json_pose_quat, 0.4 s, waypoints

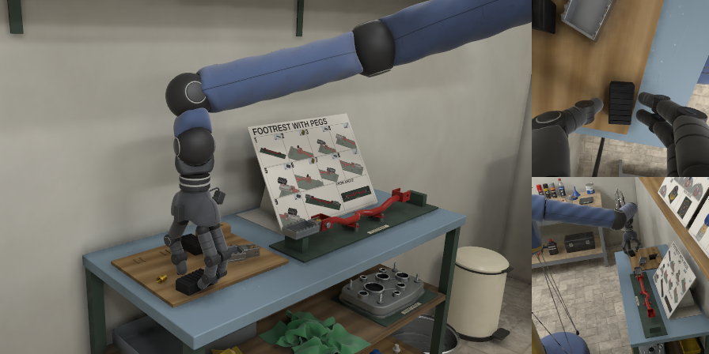R 818 49 874, 0 0 -100, -98 18 0, 54, tips 0 -39 177, 15 37 178, -15 37 178. Camera 231 864 1370, 45 -85 -28, -88 -48 3
{"arm": {"position": [0.818, 0.049, 0.874], "rotation": [0.000, 0.641, -0.768, -0.002], "gripper": 0.054, "thumb": [0.000, -0.039, 0.177], "index": [0.015, 0.037, 0.178], "middle": [-0.015, 0.037, 0.178]}}

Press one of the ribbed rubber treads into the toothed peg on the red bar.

{"arm": {"position": [0.818, 0.049, 0.867], "rotation": [-0.001, 0.641, -0.768, -0.002], "gripper": 0.055, "thumb": [0.000, -0.040, 0.176]}}
